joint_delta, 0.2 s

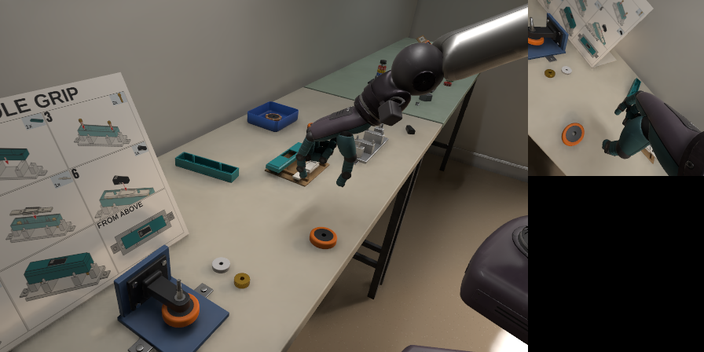R joints -1 2 39 117 -14 26 19, 394 276 909, 0 0 -100, 85 53 0, 35, tips 16 12 124, 15 81 126, 6 43 74, -10 40 66, -21 39 59. Torso joints 515. Base. Camera 20 760 1263, 63 -58 -52, -64 -76 7

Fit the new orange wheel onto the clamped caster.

R457515523547429449570501t500500500i500500500m500500500r500500500l500500500 B500500500
